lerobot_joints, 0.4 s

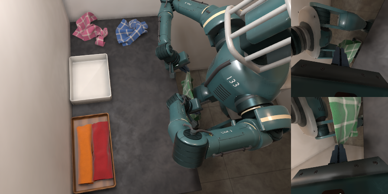R joints 58 57 -80 136 106 -96 -10, 159 -179 101, -64 5 -76, 76 1 -64, 3. L joints 113 10 -132 126 -37 46 158, 160 48 99, -63 -3 -77, 78 -1 -63, 3. Torso joints 325. Camera 511 372 1063, -12 -40 -91, -99 15 6
{"right_j1.pos": 58.3, "right_j2.pos": 57.0, "right_j3.pos": -80.0, "right_j4.pos": 136.1, "right_j5.pos": 106.2, "right_j6.pos": -95.5, "right_j7.pos": -9.6, "right_grip.pos": 2, "left_j1.pos": 112.6, "left_j2.pos": 10.4, "left_j3.pos": -132.2, "left_j4.pos": 125.8, "left_j5.pos": -36.9, "left_j6.pos": 46.1, "left_j7.pos": 158.1, "left_grip.pos": 2, "t1.pos": 324.7}

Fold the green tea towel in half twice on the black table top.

{"right_j1.pos": 54.4, "right_j2.pos": 55.8, "right_j3.pos": -82.6, "right_j4.pos": 131.5, "right_j5.pos": 102.6, "right_j6.pos": -94.2, "right_j7.pos": -13.6, "right_grip.pos": 0, "left_j1.pos": 106.7, "left_j2.pos": 8.7, "left_j3.pos": -135.0, "left_j4.pos": 121.6, "left_j5.pos": -38.0, "left_j6.pos": 45.5, "left_j7.pos": 155.4, "left_grip.pos": 0, "t1.pos": 324.7}
